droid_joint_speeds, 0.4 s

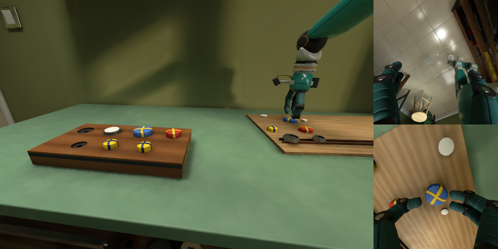R joints 53 114 -73 80 125 -55 37, 329 -684 30, 1 -1 -100, 45 -89 1, 48, tips 0 -33 130, 12 32 131, -12 32 131. L joints -43 96 101 119 -61 115 -48, 272 425 312, -1 1 -100, 12 -99 -1, 126, tips 0 75 145, 12 -74 147, -12 -74 147. Torso joints 410. Base. Head -40 21. Camera 171 -60 198, 72 -60 -36, -64 -77 0

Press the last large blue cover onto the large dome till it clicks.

[-0.03, -0.08, -0.02, -0.04, -0.01, 0.07, 0.00, 0.67, 0.000, 0.011, -0.003, 0.000, -0.009, -0.003, 0.000, -0.013, -0.003, 0.00, 0.00, 0.00, 0.00, 0.00, 0.00, 0.00, 0.00, 0.000, 0.000, 0.000, 0.000, 0.000, 0.000, 0.000, 0.000, 0.000, 0.000, 0.000, 0.000, 0.000, 0.00, 0.00]
